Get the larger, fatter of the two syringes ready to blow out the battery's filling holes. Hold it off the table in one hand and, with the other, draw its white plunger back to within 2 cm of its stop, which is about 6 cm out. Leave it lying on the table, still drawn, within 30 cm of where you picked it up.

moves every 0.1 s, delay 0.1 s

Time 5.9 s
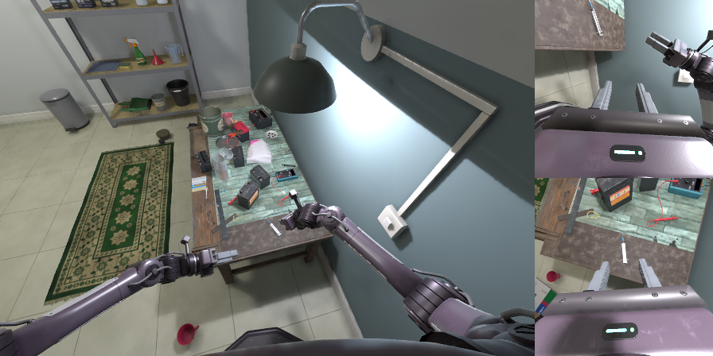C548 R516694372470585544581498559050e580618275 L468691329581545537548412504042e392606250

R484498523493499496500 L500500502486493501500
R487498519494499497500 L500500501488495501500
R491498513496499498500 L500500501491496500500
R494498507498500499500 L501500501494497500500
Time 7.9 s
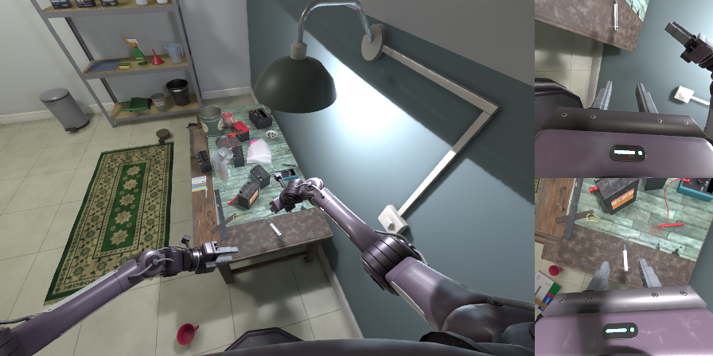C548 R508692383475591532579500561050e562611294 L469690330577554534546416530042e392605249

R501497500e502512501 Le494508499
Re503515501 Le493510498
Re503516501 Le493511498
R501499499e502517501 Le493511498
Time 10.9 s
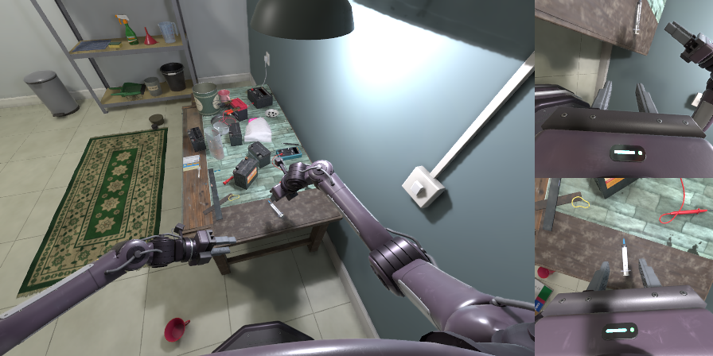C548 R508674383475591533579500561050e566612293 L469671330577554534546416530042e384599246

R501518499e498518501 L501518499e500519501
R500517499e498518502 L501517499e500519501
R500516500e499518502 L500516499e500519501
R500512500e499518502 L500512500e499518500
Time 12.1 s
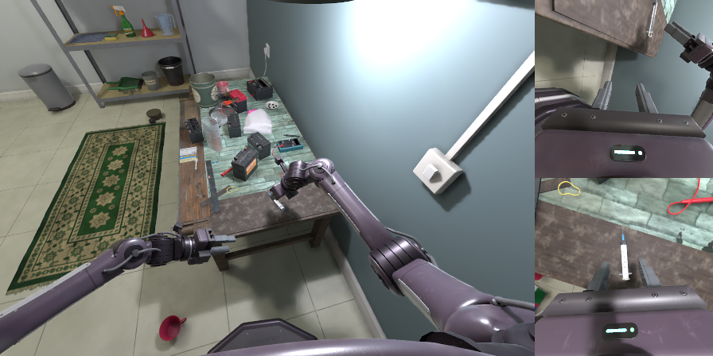C548 R508672383475591532579500561050e566611294 L469669330577554534546416530042e384597246

R499518501500501500500
R499525502
R499524502
R499519502500500500492
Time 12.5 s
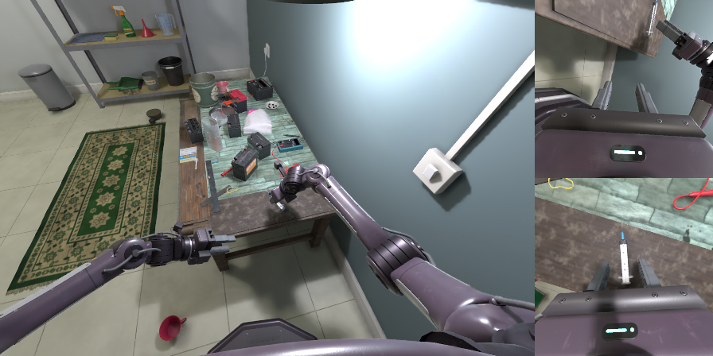C548 R507681384476592532580500560050e564610295 L469669330577554534546416530042e384597246

R500514501
R500509500500500500492
R500504500
hold
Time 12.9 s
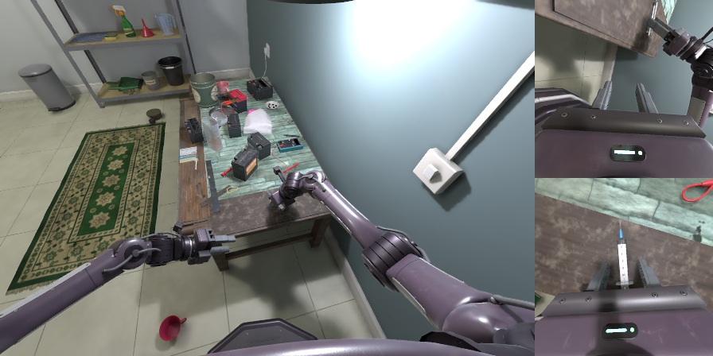C548 R507687385476592532580500560050e562610295 L469669330577554534546416530042e384597246

R500499499501500500492
hold
R501499499500500501492
hold
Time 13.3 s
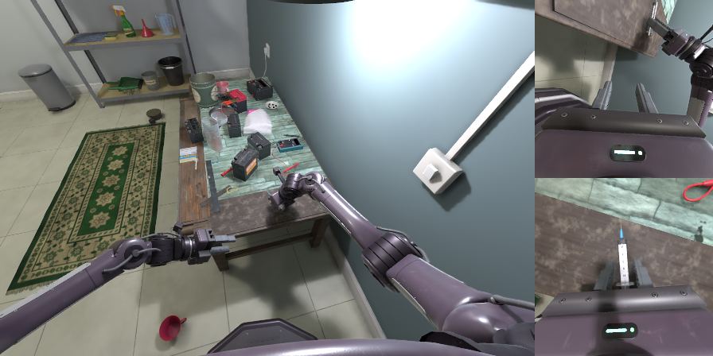C548 R507687385476591533580499560034e562610295 L469669330577554534546416530042e384597246

R500500499500500500492
hold
R500499499500500500492
hold
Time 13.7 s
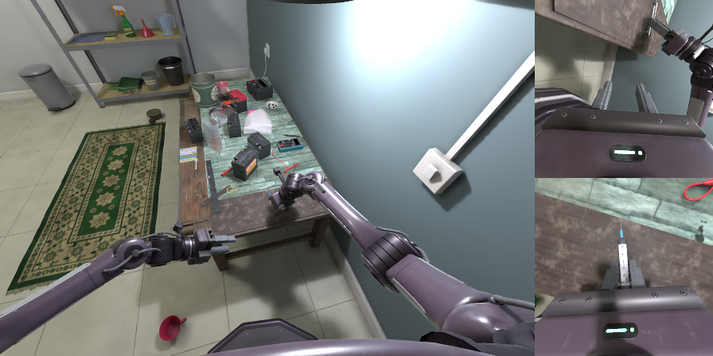C548 R507687385476591533580500560016e562610295 L469669330577554534546416530042e384597246

R501499500500500500493
R501497500
R500492499 L501499500
R498486497499501501500
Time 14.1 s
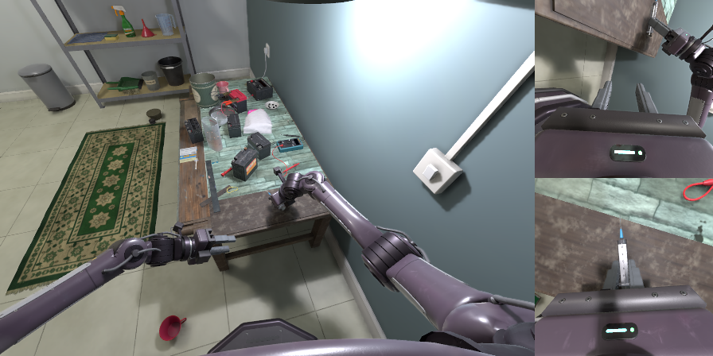C548 R507686385476591532580500560015e563610295 L469669330577554534546416530042e384597246

R491482492496503505500e496504496 L501498501
R484480487493504510500 L502497502
R479483484492505512500 L502496503
R477487483491506513500 L502496504
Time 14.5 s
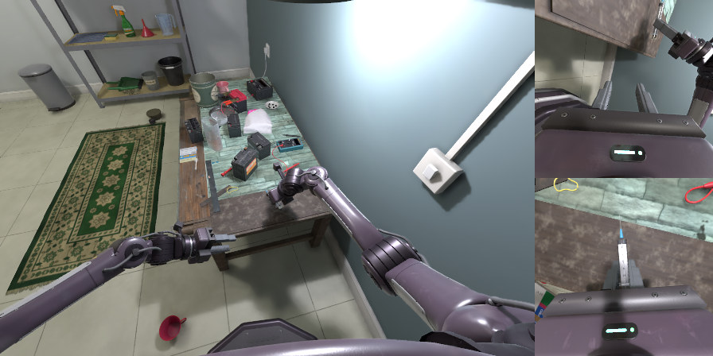C548 R502679381468591527582512556015e561612293 L469668331577554534546416530042e384597247

R475492481490506514500 L503496504
R475493482490505515500 L504495504
R476493481490505515500 L504494505
R476493481490506514500 L504494506
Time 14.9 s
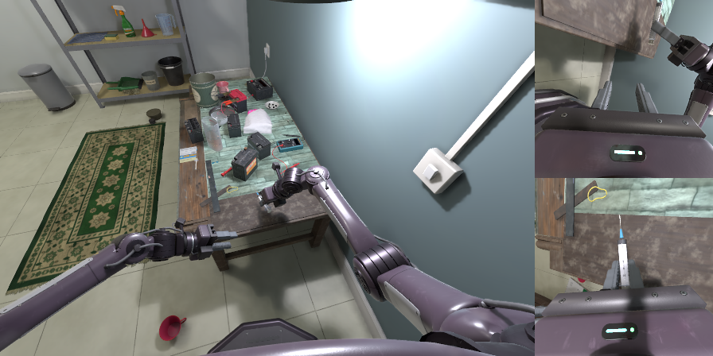C548 R491675373451585517581538544015e556614291 L470667333577554534546416530042e385597248

R476493482490506514500 L503495506
R475493482490506514500e485504492 L503495505
R476494482490506514500e485505491 L503496504
R475493482491506514500 L502496503
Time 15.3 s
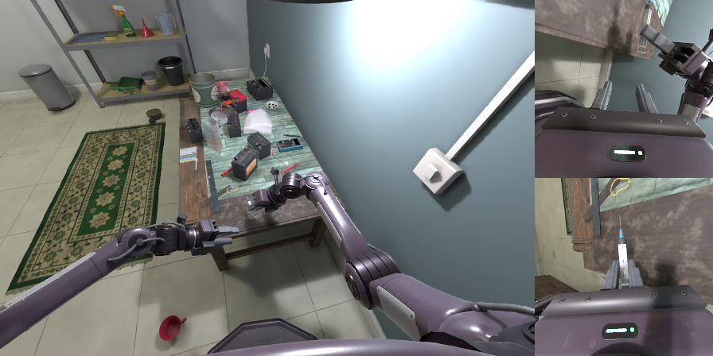C549 R481673366437577510575558531015e552616287 L471665335577554534546416530042e385598250

R476492482491506514500 L502497503
R478492484491505514500 L502497502
R483494487493504511500
R489496491495503507500 L501499500
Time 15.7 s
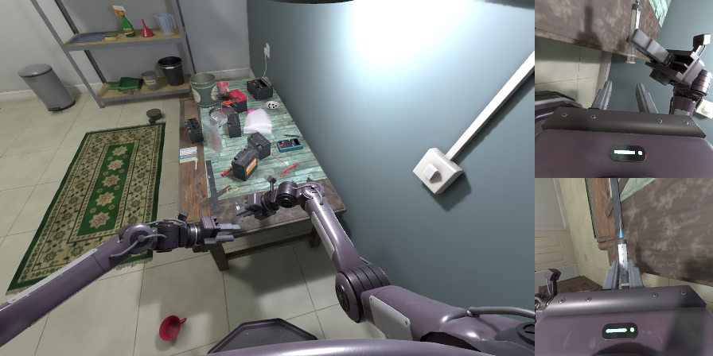C548 R471670358423563506563576515015e547619283 L472664337577554534546416530042e386598251

R496497496
hold
hold
L502501504500499500500
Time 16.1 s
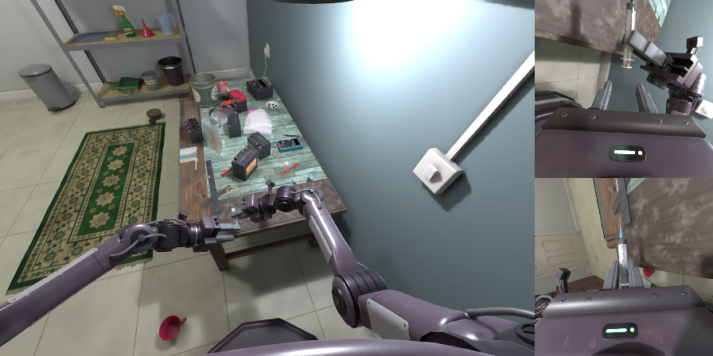C548 R468669356419558505559580509015e545619281 L472664337577554534546416530042e386598251

L504504510
L506507515499499501500
L507508518499499501492
L506506515
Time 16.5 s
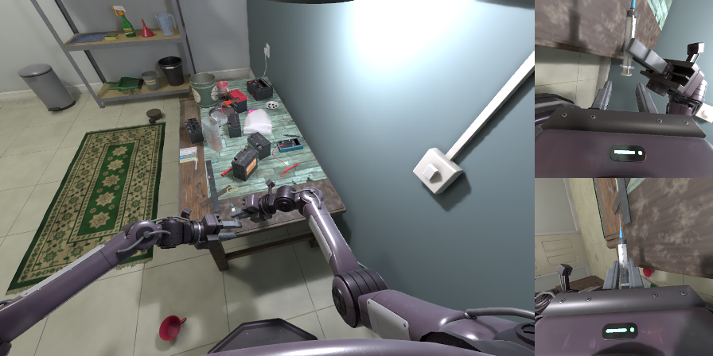C548 R468669356419559505559580509015e545619281 L474666343576555535546417532042e390601256

R500499499 L504503509500500501492
L502501504
hold
L501499500500500500492
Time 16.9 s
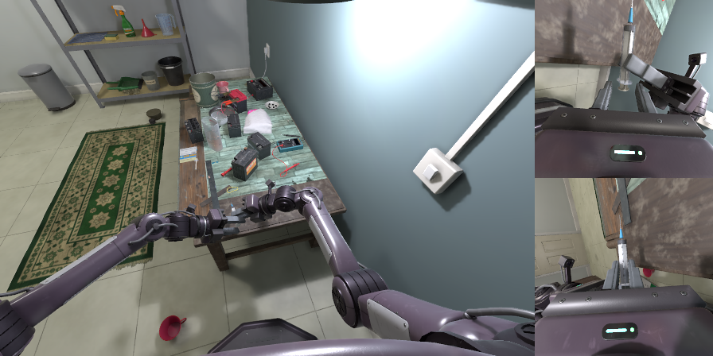C548 R467669356419559505559580509015e545619281 L475668346576556534546417532034e392601259

hold
L500499499500500500492
L500499499500499500492
L500499499500499500492
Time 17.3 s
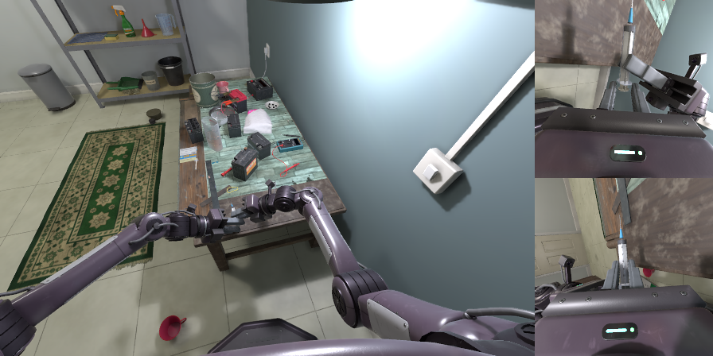C548 R467669356419559505559580509015e545619281 L475668346576556534546417532026e392601259

L501499499500500500492
L501499500500501500492
hold
hold
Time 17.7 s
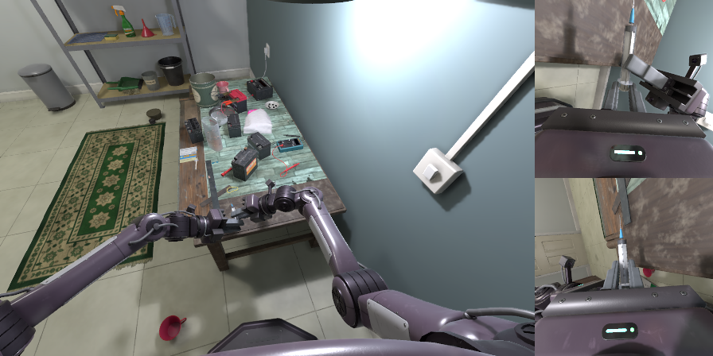C548 R468669356419559506559580509015e545619281 L475668346576556534546417533016e392601259

L501499497500500500493
L502498495
L504498492
L506497488
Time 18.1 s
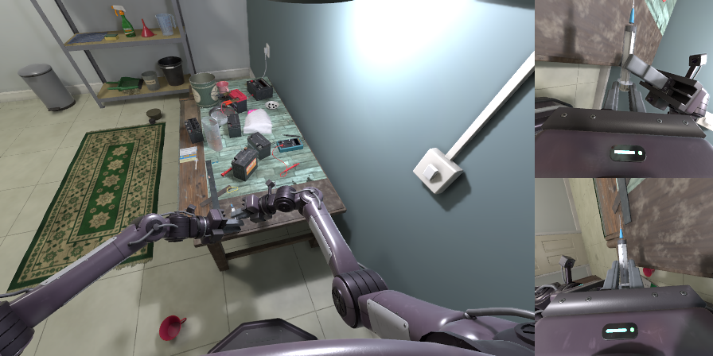C548 R467669355419558505559580509015e545619281 L475668346575556535546418533016e392601258

L508496482
L511495477
L514495473
L515495471
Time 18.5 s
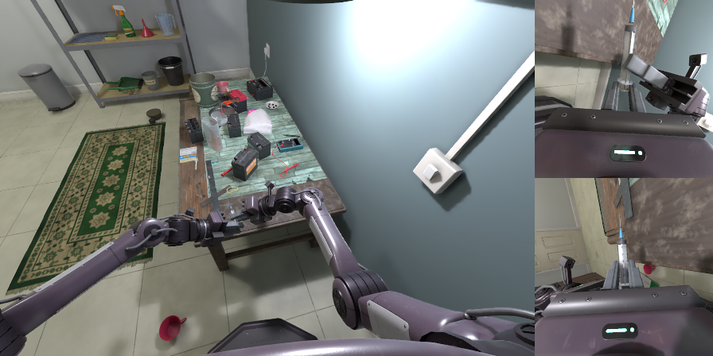C548 R467668353418558503558581511015e546620280 L476667343574557537546418535016e390601255

L514494472
L513495474
L511495477
L510496480
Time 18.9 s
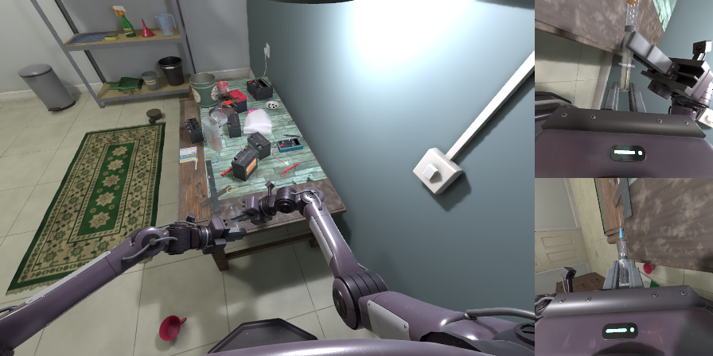C548 R468668353419558503558581510015e545620280 L478666337574557537546418535016e388601251

hold
hold
hold
L509497484
L510496482
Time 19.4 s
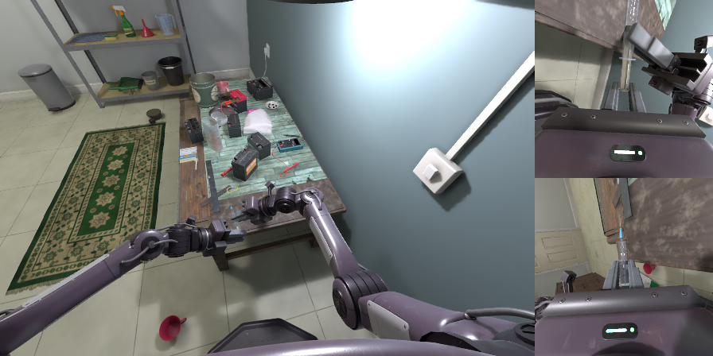C548 R468668353419558503558581510015e545620280 L479666336574557537546418535016e388601251

L511495478
L512495476
L511496478
L510496480
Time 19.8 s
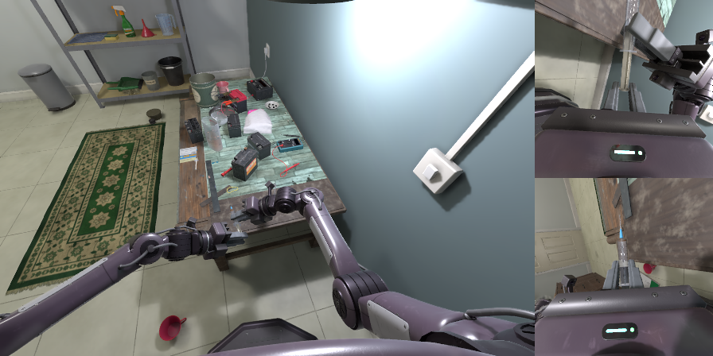C548 R468668353419558503558581509015e545620280 L480666333574557537546418535016e388601249

hold
hold
R500500508502502500500 L507498489501503499500
R500500505501501500500 L505498492500502499526
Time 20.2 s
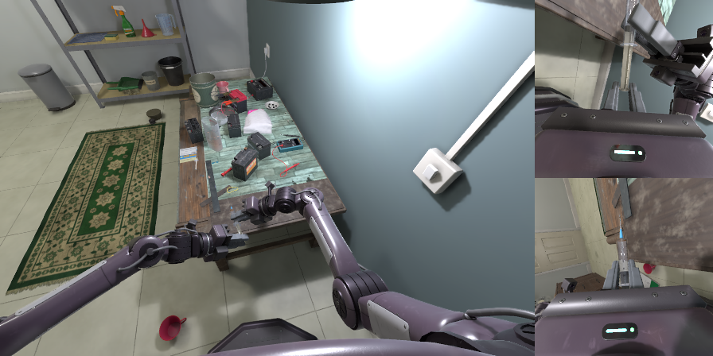C548 R468668353419558503558581509015e546620280 L480665332574557537546418535016e387601248

R500499502 L502499495500501500500
R499498501501500501500 L500499499500500500500
R499499500
R500499500 L500500499500500500500
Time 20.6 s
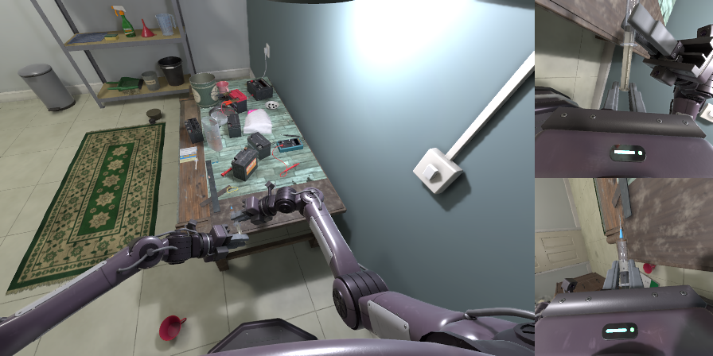C548 R467668353419558502558581510015e545620281 L480665332573557537545418535018e387601248

hold
hold
hold
hold
L500497497
